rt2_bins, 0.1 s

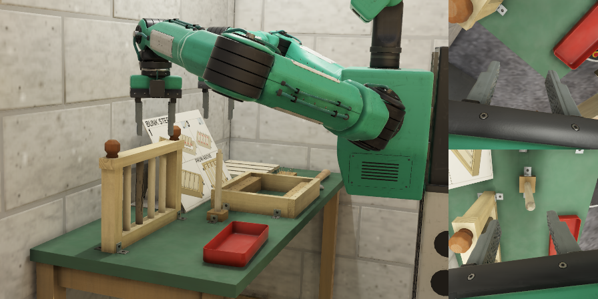R 496 -92 297, -1 -1 -100, -100 -8 1, 58. L 542 294 295, 0 -1 -100, -91 -43 1, 58. Camera 69 1591 475, 23 -96 -16, -97 -24 3

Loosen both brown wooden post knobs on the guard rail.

0 137 132 128 129 129 91 121 137 127 128 129 129 98 121
